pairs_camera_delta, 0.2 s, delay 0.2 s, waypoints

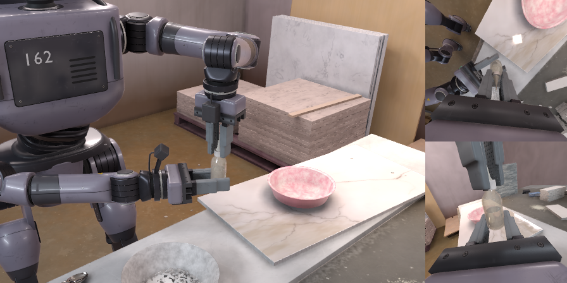R 21 84 1007, 98 -6 16, 18 41 -90, 34. L 14 15 972, -1 90 44, 86 24 -46, 20. Camera 1404, 1 -91 -42

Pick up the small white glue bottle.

R: position x=+0 y=-1 z=+1 rotation rx=-0.4 ry=-0.7 rz=+0.2 grip=-7 | L: position x=+0 y=+0 z=-1 rotation rx=-0.2 ry=+0.4 rz=+0.5 grip=+12
